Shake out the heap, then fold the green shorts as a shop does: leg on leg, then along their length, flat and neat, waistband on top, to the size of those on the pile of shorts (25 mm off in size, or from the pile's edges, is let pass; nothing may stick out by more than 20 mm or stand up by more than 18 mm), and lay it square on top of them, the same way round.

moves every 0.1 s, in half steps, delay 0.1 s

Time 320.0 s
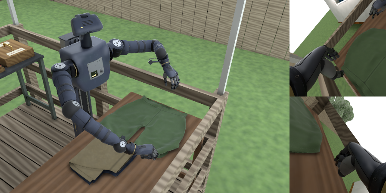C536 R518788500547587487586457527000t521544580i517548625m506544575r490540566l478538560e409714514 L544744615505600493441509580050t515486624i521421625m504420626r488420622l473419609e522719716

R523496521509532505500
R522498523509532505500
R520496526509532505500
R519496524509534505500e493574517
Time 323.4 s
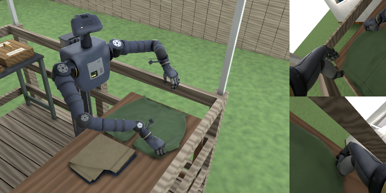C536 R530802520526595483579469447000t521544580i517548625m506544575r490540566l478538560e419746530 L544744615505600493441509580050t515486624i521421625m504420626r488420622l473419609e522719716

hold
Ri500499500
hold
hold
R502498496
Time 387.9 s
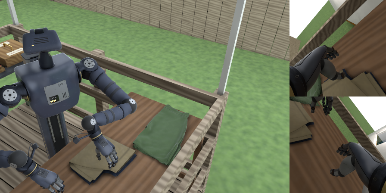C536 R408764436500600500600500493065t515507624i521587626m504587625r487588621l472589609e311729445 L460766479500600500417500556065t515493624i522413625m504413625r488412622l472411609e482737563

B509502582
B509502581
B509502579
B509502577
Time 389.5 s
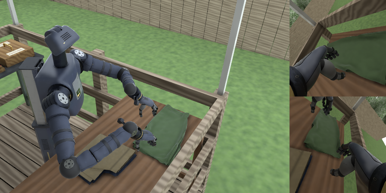C536 R505764506500600500573500569065t515507624i521587626m504587625r487588621l472589609e431729439 L509766573500600500403500477065t515493624i522413625m504413625r488412622l472411609e463737645

B503502534
B503502531
B503502526
R498498499 L501498498 B503502521
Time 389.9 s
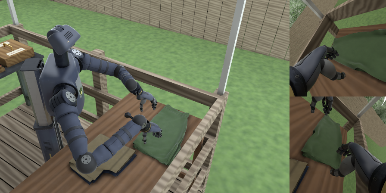C536 R512764519500600500565500576065t515507624i521587626m504587625r487588621l472589609e444729444 L508766586500600500405500468065t515493624i522413625m504413625r488412622l472411609e456737652

R499498497 B502502516
B501502511
B500502506
hold
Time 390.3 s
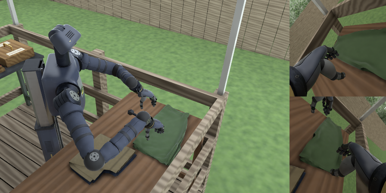C536 R514764524500600500562500578065t515507624i521587626m504587625r487588621l472589609e448729446 L508766591500600500407500464065t515493624i522413625m504413625r488412622l472411609e454737655

hold
hold
hold
hold
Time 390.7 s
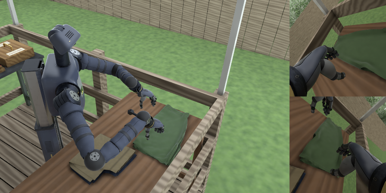C536 R514764524500600500562500578065t515507624i521587626m504587625r487588621l472589609e448729446 L508766592500600500407500463065t515493624i522413625m504413625r488412622l472411609e454737655

hold
B500500500
R500488500e500492500 L500488500e500492500
R500472500e500476500 L500472500e500476500
R500458500e500462500 L498458499e500462500
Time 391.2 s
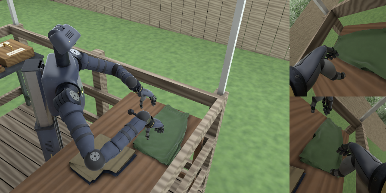C536 R514762525500600500562500578065t515507624i521587626m504587625r487588621l472589609e448726446 L508765592500600500407500463065t515493624i522413625m504413625r488412622l472411609e454735655

R498454499e500458500 L498454499e500458500
R498458499e498460499 L498458499e498462499
R500470500e498468499 L500470500e497470501
R500486500 L500486500
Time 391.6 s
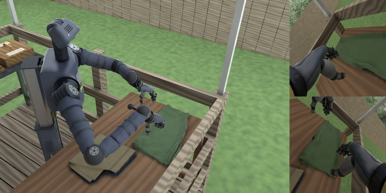C536 R514753525500600500562500578065t515507624i521587626m504587625r487588621l472589609e448718446 L508756592500600500407500463065t515493624i522413625m504413625r488412622l472411609e454726655

hold
hold
hold
hold
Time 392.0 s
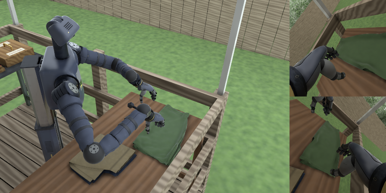C536 R514753525500600500562500578065t515507624i521587626m504587625r487588621l472589609e448717446 L508755592500600500407500463065t515493624i522413625m504413625r488412622l472411609e454726655

R507506504 L500504496500498500500
R517514511500498500500i500501500m500501500 L502512492500494500500m500499500
R526520516 L506520489500490500500
R531524518500498500500 L506524488498488499500
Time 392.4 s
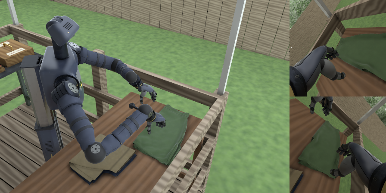C536 R518756527500600500561500579066t515506624i521587626m504587625r487588621l472589609e451720449 L509758590500600500409500460066t515493624i522413625m504413625r488412622l472411609e454728653

R535528520500496500500 L505526487498488499500
R538530522500496500500t500499500r500501500 L506528485500488500500t500501500i499499500r500499500
R541534526502496501500 L507532483500486500500
R544538528502496501500l500501499 L507534481498484499500i500499500m500499500l500498499
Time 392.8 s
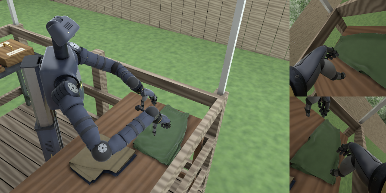C536 R526763532499600501559500581067t515506624i521588626m504588625r487588621l472589609e457725457 L510765587500600499413499451067t515494624i521413625m504412625r487412622l472411609e454731647

R549540528500496500500 L508538480498482499500
R548540529500496500500t500499500i500501500m500501500l500502499 L508540480498482499500t500501500i500499500
R548540529500496500500 L508538480499484497500
R548540529500496500500r500501500 L507536481498484499500r500499500l499496499e500510466
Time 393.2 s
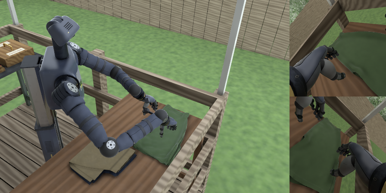C536 R537773538497600501556501583068t515505624i521588626m504588625r487589621l473587610e464730468 L512774583501600498420500440068t515495624i521412625m504412625r487411622l473413610e454735639

R548540529500496500500 L507536481498482499500e500508466
R546538529500496500500 L507536481498484499500
R543536525500496500500 L506534480500486500500
R540532523i500501500m500501500l499504499 L505530482500486500500t500501500i500499500m500499500
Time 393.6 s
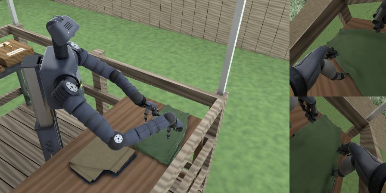C536 R547782544496600501553501585068t515505624i521588626m504588625r487589621l473587610e470731481 L514782579501600497428499431068t515495624i521412625m504412625r487411622l472409609e453737632

R534528522501498498500 L506526485499486497500
R531524518501496498500 L506522488499488497500
R526520516 L504520488500492500500e503500481
R520514513 L502514492500494500500e506496488
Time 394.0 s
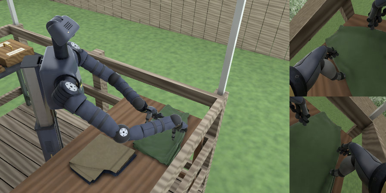C536 R554788549496600501551501586069t515505624i521589626m504589625r487589621l472591609e475731492 L515788576502600497434499424070t515495624i521411625m504411625r487411622l472409609e453738626

R511508506 L500506496498496499500e503496495
R504498502 Le501498498
hold
hold
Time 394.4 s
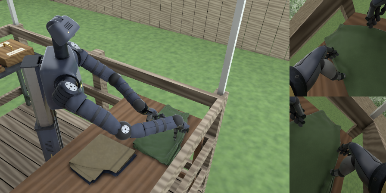C536 R555789550497600501552501586069t515505624i521589626m504589625r487589621l472591609e476730495 L515789575502600497436499423070t515495624i521411625m504411625r487411622l472409609e454738625

R500506500 L502504501
R500514500 L502512501e504496500
R498518499499498502500 L500518500e505494498
R498522499 L500520500e504496497
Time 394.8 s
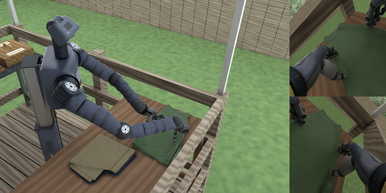C536 R555792549496600501551501586069t515505624i521589626m504589625r487589621l472591609e476731496 L516792575502600497436499423070t515495624i521411625m504411625r487411622l472409609e454737625

R500524500 L498524499e503498495
R500524500 L498524499502500501500e503498495
R500518500 L500518500e505496496
R498514499 L500512500e504496497
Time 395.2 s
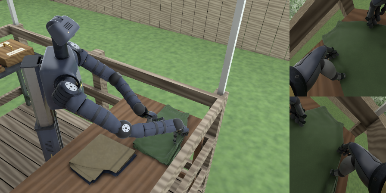C536 R555797550496600501551502586069t515505624i521589626m504589625r487589621l472591609e476732499 L516797575502600497436499423070t515495624i521411625m504411625r487411622l472409609e455737624

R501506498 L500506500e501498498
R500500500
hold
hold
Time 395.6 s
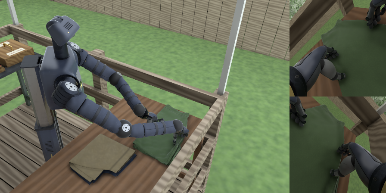C536 R555798549496600501551502586069t515505624i521589626m504589625r487589621l472591609e476732500 L516798575502600497436499423070t515495624i521411625m504411625r487411622l472409609e455736624

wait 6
R498504499 L498504499
R498512499 L498512499
R500514500 L498516499
R500512500 L500514500
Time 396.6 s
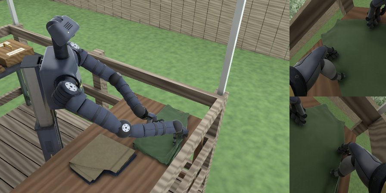C536 R555800549496600501551501586069t515505624i521589626m504589625r487589621l472591609e476732501 L516800575502600497436499423070t515495624i521411625m504411625r487411622l472409609e455737624

R498510499 L500514500
Rm500501501 L498514499
L498512499
Rm501501501 L500510500m501500501
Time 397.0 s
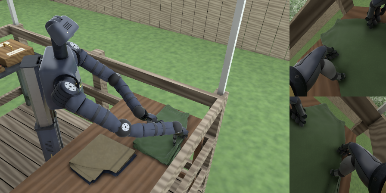C536 R555801549497600501551500586069t515505624i521589626m504589625r487589621l472591609e476733502 L516801575503600498436500423070t514496624i521411625m504411625r488410622l472409609e454737623

L500508500t501500500
Li501500501
R498508499t501500501
Lm500500501
hold
Rm500502501 Lr499500500
Rt500502500i500498500m500499500r500494500l500495501
Rt500510500i500494500m500497500 Li500500499
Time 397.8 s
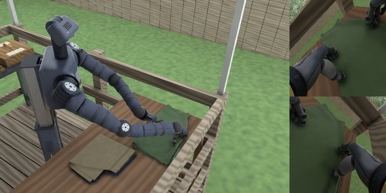C536 R556801549497600501551500586069t515505625i521589626m504589625r487589621l472591609e476733501 L516801575503600498436500423070t515496624i521411626m504411625r487410622l472409609e454737623

Rt501519499i500490500m500494500 Lt501500500
R498506499499500502500t501519499i499490500m500494500r500498500l500498500 L498508499
R499506497500500500500t501511499m500493500r500496500l500496500 L498506499500500500500t502499500
R499508497t500505499i500492500m500491500r500491500l500491500 Lm501500501
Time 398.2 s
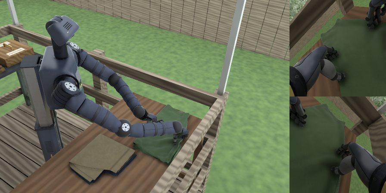C536 R555801550497600501551500586048t516520625i521581626m504584625r487583621l472585610e475733501 L516801575503600498436501423070t515496624i521411625m504411625r487410622l472409609e454737623

Ri500493499m500492500r500490500l500491499 L498506499500500500500t501499500i500502500r500502500l500502501
R497508496t499499500i500497500m500496500r500496500l500497500 L499508497t500493501i500505501m500502500r500507500l500506501
R497508494t499496500i500501500m501500500r500502500l500503500 L499508497t501486500i499509500m500504499
R496508491t499489500i500509500m500507500r500511500l500510500 L497508496t502473498i499514500m500508499l500504500
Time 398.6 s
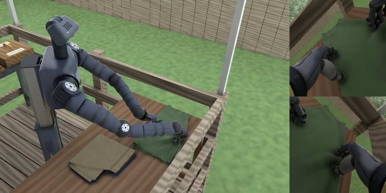C536 R555801550498600502551500586041t516520624i521576625m504578625r487575622l472577609e475733501 L515801575504600499436502423067t514494624i521414625m504411625r487413621l472413610e454737623

R496508491t499494500i500503500m500502500r500505500l500504500 L496508495t503461492i499519498m500511499r500504500l500502499
Rt499491500i500506500m500504500r500505500l500505500 Lt503463490i500519497m500514498r500507500l500506500
R497508494t500495500i500502500m500501500r500499500l501500500 L496508498t502479493i500515497m500512499r500510500l500508500
R495508493m500501501 L496506495t500499500i500505499m500507500r500506500l500505500
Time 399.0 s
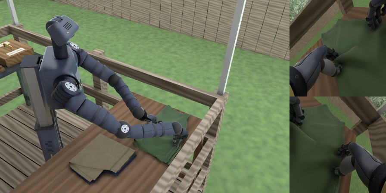C536 R555801549498600502551500586054t515513624i521581625m504582625r487582622l472585610e475734499 L515801574504600499436502423014t517456618i520432624m504423624r488420621l472419609e454738622

R495508493t500501500i500499500m500497501r500497500l500498500 L494504495t498515505i500496501m500502501r500503500
R496508491t501511500i500495500m500498500r500495500l500495500 L494504495t497528507i500487502m500495502r500497500l500496500
R496508491t502525497i500488499m500494499 L494506495t498523505i501492502m500500501r500501500l500501500
R496510491t503538490i500480497m500490498r500497500 L494506495t499521503i501490501m500498501r500499500l500498500
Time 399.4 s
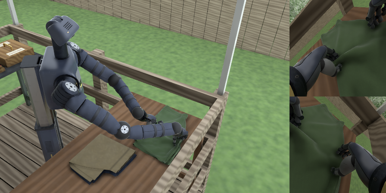C536 R555801548498600502551500586050t515516624i521580625m504582625r487579622l473581610e474734498 L514801574504600499436502423032t515473623i520427625m504424625r488422621l472421609e454738622

R495510493t503538486i499478495m500487498r500496500l500496500 L496506495t499516501m500499501
Rt501522492m500489499r500493500l500492500 L497508496t499514500i500494500
Rt500503500i500491498m500493500r500490500l500490500
Rt499494504i500495500m500496501r500492500l500492500 Lt500508500
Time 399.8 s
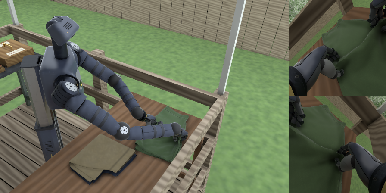C536 R554801547498600502551500586008t517546617i520566623m504571623r487572622l473574610e474734498 L514801573504600499436501423050t515487624i521421625m504422625r488422621l472420609e454738622

Rt499491504i500498501m500497501r500494500l500495500 Lt501496500i500501500m500501500r500505500l500505500
Rt499491504r500496500l500496500 Lt501483498i500507499m500504499
Rr500497500 Lt502471495i500513498m500507498
Rt499495502 Lt503467492i499516497m500508498
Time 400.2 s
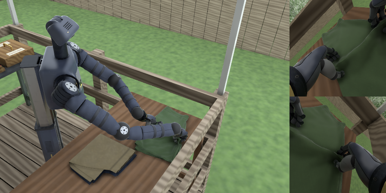C536 R554801547498600502551499586014t516537622i521564624m504569624r487565622l473567610e474734498 L514801573504600499436501423043t515481623i521424625m504424625r488426621l472424609e454738622

Rt499496502i500500501r500498500l500498500 Lt502479495i499512498m500507499r500504500l500503500
Rt499495502i500501501 Lt500496500i500505500m500506500r500506500l500506500
Rt499496501m500499501 Lt499506503i500501501m500505501r500507500l500507500
Rm500498501r500498500l500499500 Lt499508503i500500501r500506500l500506500
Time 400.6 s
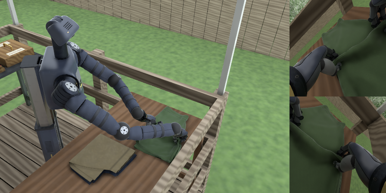C536 R554801547498600502551499586017t516534623i521564625m504568625r487563622l472564610e474734498 L514801573504600499436502423012t517460620i521435624m504431624r488430621l472429609e454738621

Lm500503501r500505500l500504500
Lt499506502i500499501r500504500l500503500
Rl500499500
Rt500498501m500499500 Lt499504502
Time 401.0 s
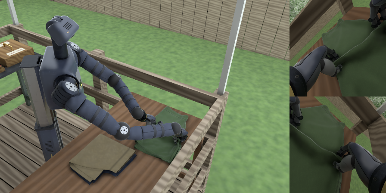C536 R554801547498600502551499586018t516533623i521564625m504568625r487561622l472563610e474734498 L514801573504600499436502423019t516467622i521435625m504433625r488436622l472435609e454738622

Lt499504501r500502500l500501500
Lr500502500l500502500
Rt499496500i500502500m500499500r500501500l500501500 Lt499504501i500498500m500501500r500501500l500501500
R497508494t499492500i500505500m500503500r500506500l500506500 L497506496t499507501i500495500m500497500r500495500l500495500
Rt499490500i500507500m500504500r500510500l500509500 Lt499509501i500493500m500496500r500492500l500490500
R497508494t500491501i500507501m500504500r500510500l500509500 Lt500509501i500494501m500495501r500491500l500490500
